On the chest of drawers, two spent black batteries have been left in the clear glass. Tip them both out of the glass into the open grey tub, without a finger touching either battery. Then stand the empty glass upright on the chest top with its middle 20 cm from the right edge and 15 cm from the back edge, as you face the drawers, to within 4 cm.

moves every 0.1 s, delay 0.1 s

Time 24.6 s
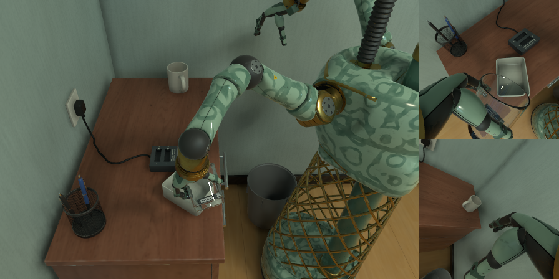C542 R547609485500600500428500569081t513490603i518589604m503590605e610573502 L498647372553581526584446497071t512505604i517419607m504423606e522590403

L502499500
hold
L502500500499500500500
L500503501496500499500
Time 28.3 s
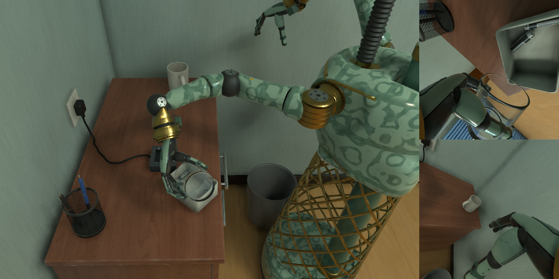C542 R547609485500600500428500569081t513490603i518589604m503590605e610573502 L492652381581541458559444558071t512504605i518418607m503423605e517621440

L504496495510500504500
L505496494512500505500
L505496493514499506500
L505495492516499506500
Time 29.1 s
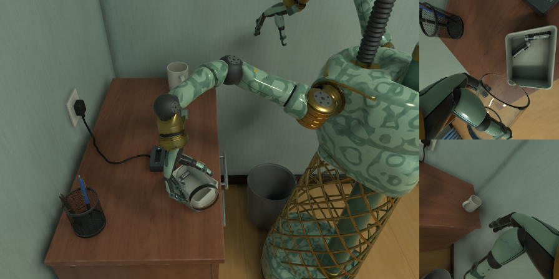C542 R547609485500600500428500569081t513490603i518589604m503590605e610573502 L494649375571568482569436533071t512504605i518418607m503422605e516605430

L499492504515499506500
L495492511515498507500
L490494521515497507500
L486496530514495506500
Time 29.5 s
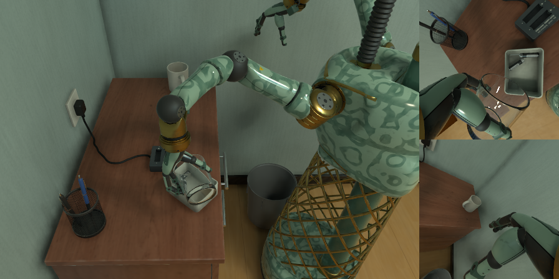C542 R547609485500600500428500569081t513490603i518589604m503590605e610573502 L492647379563577501576438519071t511504605i518418607m503422605e517597422

L483497538513494506500
L481498542513494507500t504461498
L480500544513494507500
L480500545513494507500
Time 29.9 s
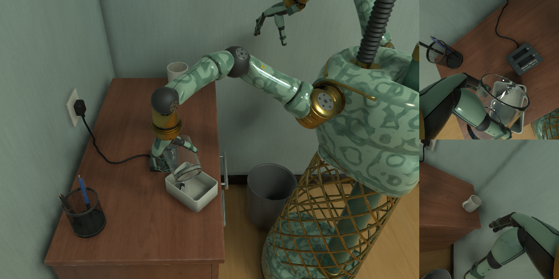C542 R546609485500600500428500569081t513490603i518589604m503590605e610573502 L482646397554581522581442513071t511504605i518418607m503422605e518595424

L481501545513494507500
L482501545513493508500
L482502545512493509500
L482503546512494509500
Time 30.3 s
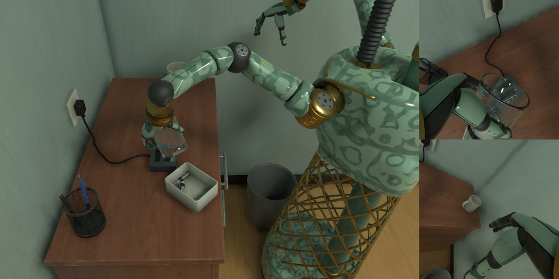C542 R547609485500600500428500569081t513490603i518589604m503590605e610573502 L472647417542580543586449510071t512504605i517418607m503422605e519595429

L482504546513494509500
L482504546512493509500
L483505546512493510500
L484506546512493510500
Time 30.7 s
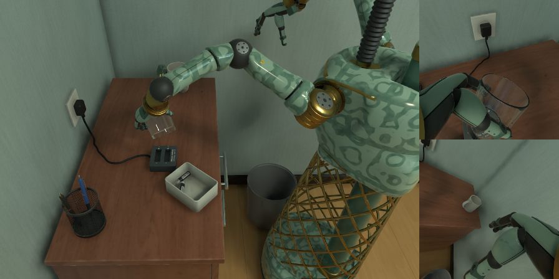C542 R547609485500600500428500569081t513490603i518589604m503590605e610573502 L463649438527576560591460510071t512504605i517418607m503422605e521597436

L484506545511493510500
L484506546511493511500
L484507546511493511500
L485507545511493511500
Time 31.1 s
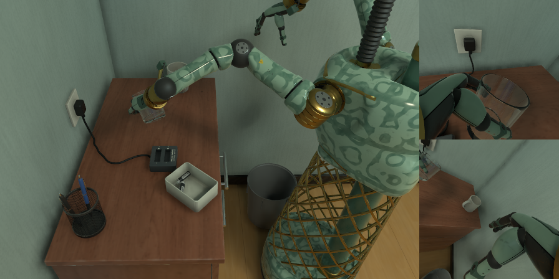C542 R547609485500600500428500569081t513490603i518589604m503590605e610573502 L454651459509567574595473514071t512504605i517418607m503422605e523600443

L486509544511493512500
L487510543511493513500
L488512541510493512500
L489514537509493512500
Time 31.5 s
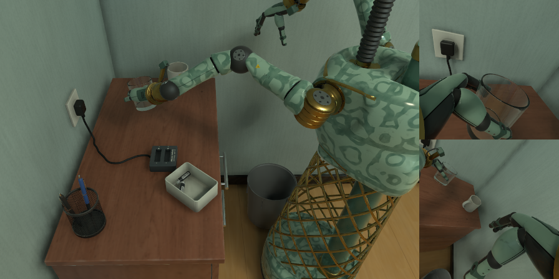C542 R547609485500600500428500569081t513490603i518589604m503590605e610573502 L445655479490554584597488520071t512504605i517418607m503423605e524608449

L491516530508494510500t504461498i499516502m501511499
L495517523507495508500
L498517515505497506500
L500517508502498503500
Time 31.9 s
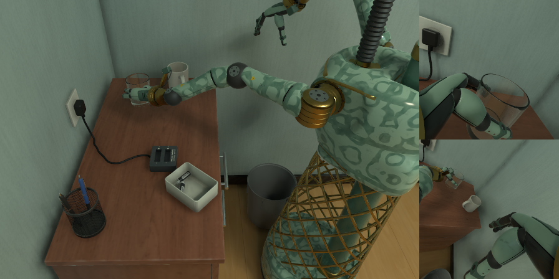C542 R546609485500600500428500569081t513490603i518589604m503590605e610573501 L440662492476542588596499527071t512504605i517418606m503423605e523621451

L502514503501499501500
L504510500
L505506498
L504504498
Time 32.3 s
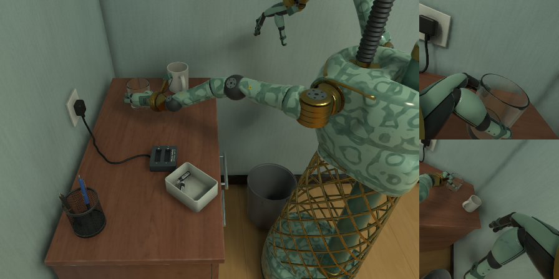C542 R547609485500600500428500569081t513490603i518589604m503590605e610573501 L439668494475540588596500527071t512504605i517418606m503423605e522630449

hold
hold
hold
L504499499500500501500
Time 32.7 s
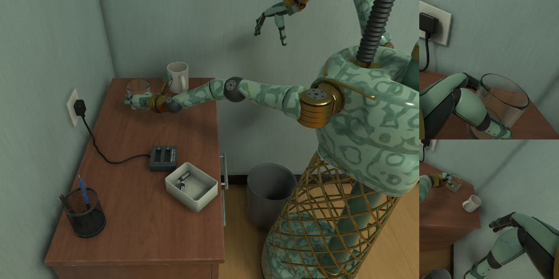C542 R547609485500600500428500569081t513490603i518589604m503590605e610573501 L439669494475540588596500528071t512504605i517418606m503423605e522631448

Lt503470500i500512502m500509499
Lt501490501i500504501m500503500
L504498499t500501500i500499500m500499500
Lt500502500i500498499m500498500
Lt500503500i500496499m500497500
Lt500502500i500496498m500496500
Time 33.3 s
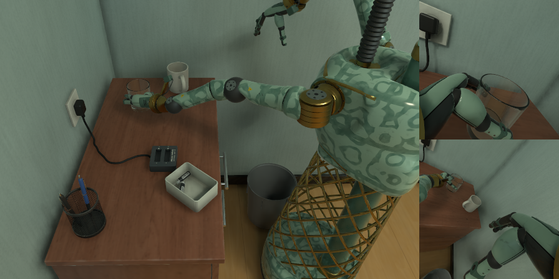C542 R547609485500600500428500569081t513490603i518589604m503590605e610573501 L439668494474540588596500528077t512508604i517416606m503421605e522631448

L504498499t501509496i501484491m500483496
Lt502516491i501477485m500479493
L504498498t503517489
L504493495t498508495i501492495
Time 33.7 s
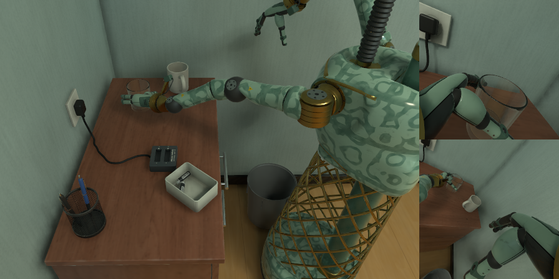C542 R547609485500600500428500569081t513490603i518589604m503590605e610573501 L439668494475540588596500528080t513520598i517399597m503403601e522631448

L505486492t498501499i500503503m501497498
L506479489
L507473487t501498501i500504503
L507467485e506475506
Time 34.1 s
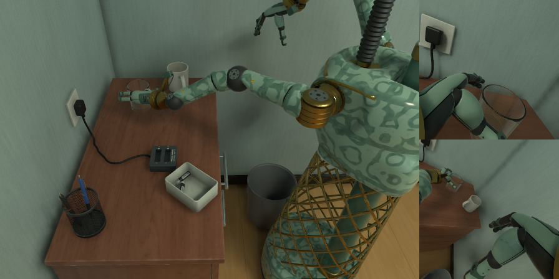C542 R547609485500600500428500569081t513490603i518589604m503590605e610573501 L441661490474540588596500528080t511524596i517398596m504398598e523624451

L507462483
L507461483
L507462484
L506467486
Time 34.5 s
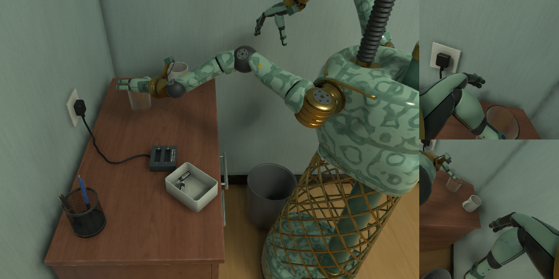C542 R547609485500600500428500569081t513490603i518589604m503590605e610573501 L443645483474540588596501528080t513523596i518399597m504398598e527610453

L505475490
L503487495
hold
L501499500
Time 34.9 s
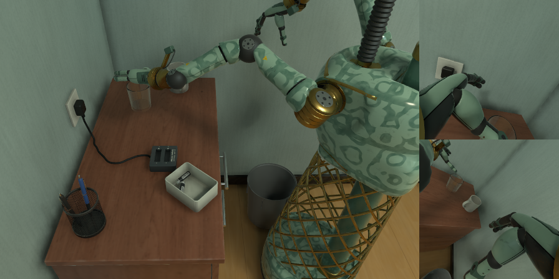C542 R547609485500600500428500569081t513490603i518589604m503590605e610573501 L444636479475540588596500528080t513523596i518399597m504398598e529601451

hold
hold
hold
hold
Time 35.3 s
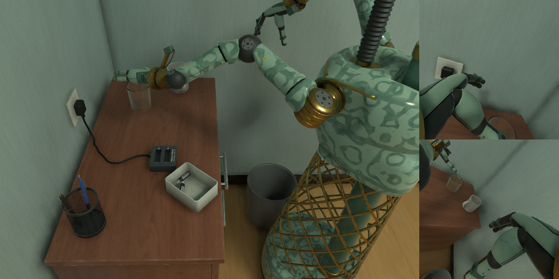C542 R547609485500600500428500569081t513490603i518589604m503590605e610573502 L444636479475540588596500528080t513523596i518399597m504398598e529601451

hold
hold
hold
hold
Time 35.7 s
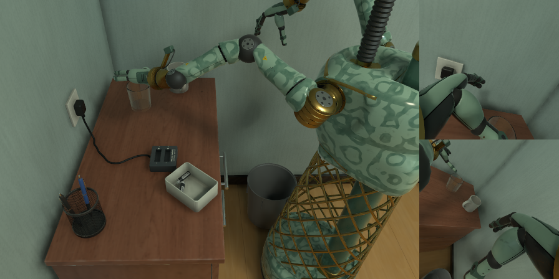C542 R547609485500600500428500569081t513490603i518589604m503590605e610573502 L444636479475540588596500528080t513523596i518399597m504398598e529601451

done
